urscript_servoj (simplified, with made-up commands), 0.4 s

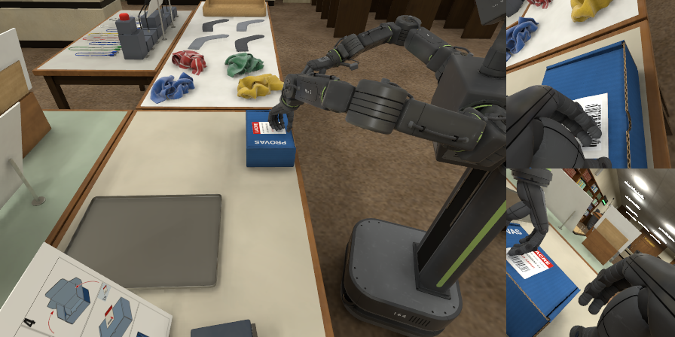R joints 107 62 -105 120 60 -31 43, 542 -135 172, 34 25 -91, 74 53 42, 20, tips 12 23 104, 20 56 105, 5 55 105, -9 34 55, -18 33 50. L joints 113 28 -120 90 105 -44 22, 572 60 98, -16 1 -99, -80 59 14, 20, tips 13 -23 104, 18 -55 106, 4 -56 105, -10 -57 102, -23 -58 92. Torso joints 566. Base. Camera 398 902 642, 25 -72 -65, -94 -33 1
right: servoj([1.8715, 1.0844, -1.8332, 2.0992, 1.0474, -0.5462, 0.7523])
right: rq_move(192)
right: set_thumb([0.012, 0.023, 0.104])
right: set_index([0.020, 0.056, 0.105])
right: set_middle([0.005, 0.055, 0.105])
right: set_ring([-0.009, 0.034, 0.055])
right: set_little([-0.018, 0.033, 0.050])
left: servoj([1.9699, 0.4898, -2.0908, 1.5641, 1.8272, -0.7633, 0.3860])
left: rq_move(191)
left: set_thumb([0.013, -0.023, 0.104])
left: set_index([0.018, -0.055, 0.106])
left: set_middle([0.004, -0.056, 0.105])
left: set_ring([-0.010, -0.057, 0.102])
left: set_little([-0.023, -0.058, 0.092])
set_torso([0.566])
set_base([0.000, 0.000, 0.0000])

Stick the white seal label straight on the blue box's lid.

right: set_index([0.020, 0.055, 0.105])
right: set_little([-0.018, 0.033, 0.049])
left: servoj([1.9570, 0.4912, -2.0959, 1.5653, 1.8161, -0.7528, 0.3891])
left: rq_move(190)
left: set_thumb([0.012, -0.023, 0.105])
left: set_index([0.018, -0.056, 0.105])
left: set_middle([0.003, -0.056, 0.105])
set_base([0.000, 0.000, -0.0002])
